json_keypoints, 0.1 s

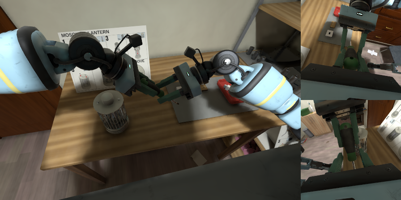R 459 -108 989, 2 89 -45, 100 -2 0, 50. L 462 -80 1017, -3 -70 -71, -100 4 1, 32. Base. Head -12 52. Camera 173 -15 1337, 60 -13 -79, -21 -98 0
{"right": {"points": [457.5, -215.3, 1043.0, 424.1, -107.2, 989.6, 494.6, -108.5, 989.3]}, "left": {"points": [466.0, 4.1, 1102.2, 436.3, -79.5, 1017.3, 488.5, -81.4, 1017.1]}, "base": [0.0, 0.0, 0.000], "head": [-0.209, 0.909]}

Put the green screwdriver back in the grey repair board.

{"right": {"points": [457.0, -214.4, 1042.0, 423.7, -106.4, 988.6, 494.1, -107.7, 988.4]}, "left": {"points": [466.0, 4.5, 1102.0, 452.3, -79.8, 1017.1, 472.5, -80.6, 1017.0]}, "base": [-0.1, 0.0, 0.000]}
